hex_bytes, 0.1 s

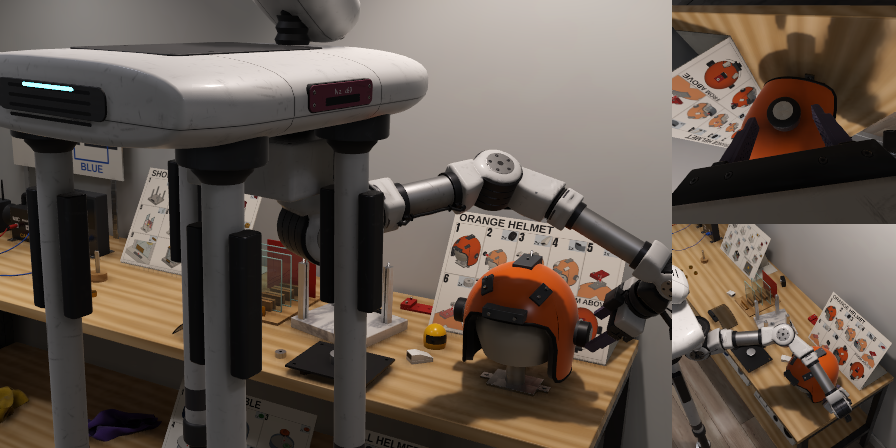R 522 595 1468, -36 69 62, -39 49 -78, 74. Base. Camera 752, 1 26 97, 100 -2 0

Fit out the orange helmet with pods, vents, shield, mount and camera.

7E17BC7B375889E773533800800800
